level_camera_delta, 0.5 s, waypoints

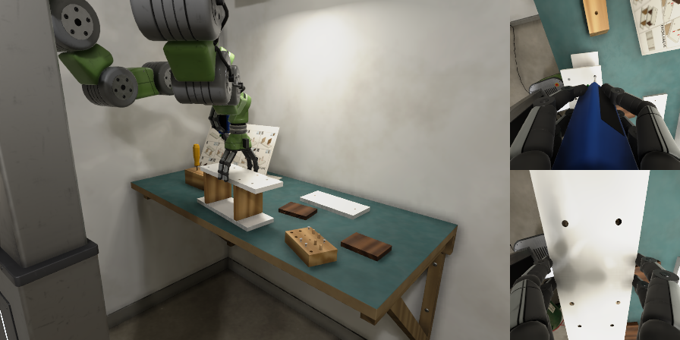R -58 342 1130, 0 100 0, 78 0 63, 113, tips 19 -67 148, 18 63 148, -18 63 148, -18 -66 147. L -117 200 1261, 1 100 -1, 85 -1 52, 18, tips 21 15 144, 18 -18 145, -18 -17 145, -18 17 145. Base. Camera 503, 0 28 96, 100 0 0

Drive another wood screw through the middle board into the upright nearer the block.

R502508499499500500485t500539502i500434490m500433489r500573489 L499521498499501501485t497468480i498547468m500547466r500453466 B500500500
